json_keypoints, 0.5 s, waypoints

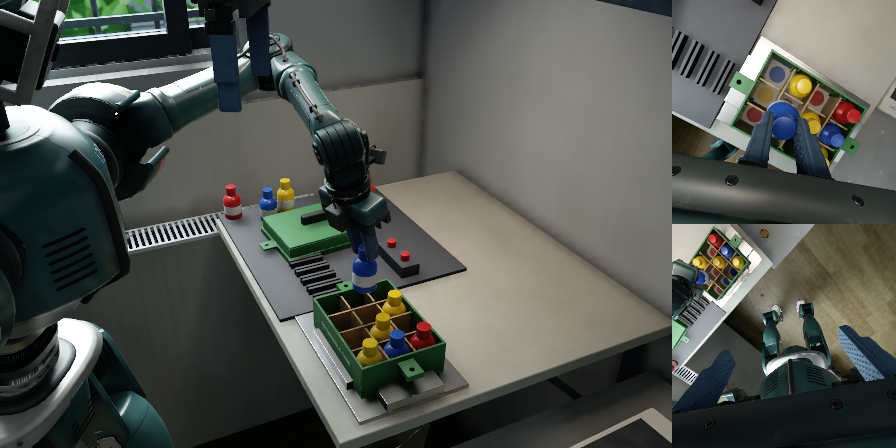R 351 -25 1410, 0 0 -100, 0 -100 0, 110. L 456 235 1052, 18 21 -96, 76 -65 -1, 23. Base. Camera 529 -637 1597, -12 86 -49, 99 13 -1
{"right": {"points": [351.4, -25.0, 1529.8, 351.5, 39.9, 1409.8, 351.4, -90.1, 1409.8]}, "left": {"points": [434.4, 209.3, 1167.6, 471.6, 221.0, 1052.2, 439.4, 248.7, 1052.4]}, "base": [0.0, 0.0, 0.000]}

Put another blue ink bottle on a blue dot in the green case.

{"right": {"points": [351.3, -25.3, 1529.9, 351.3, 39.8, 1409.9, 351.3, -90.2, 1409.8]}, "left": {"points": [427.5, 134.7, 1132.8, 463.1, 147.4, 1017.4, 434.6, 172.0, 1017.5]}, "base": [-0.2, -0.1, 0.000]}
